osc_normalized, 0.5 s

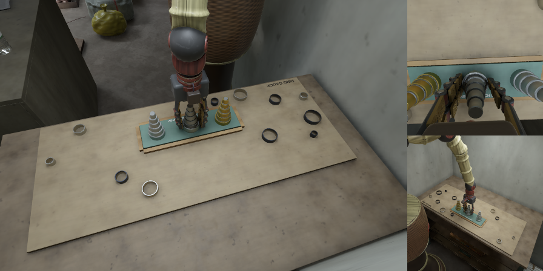R 513 197 57, 0 0 -100, 73 -68 0, 56. Camera 887 446 635, -50 -27 -83, -51 86 3

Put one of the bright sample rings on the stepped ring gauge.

[0.004, -0.002, -0.049, 0.000, 0.000, 0.000, 0.28]
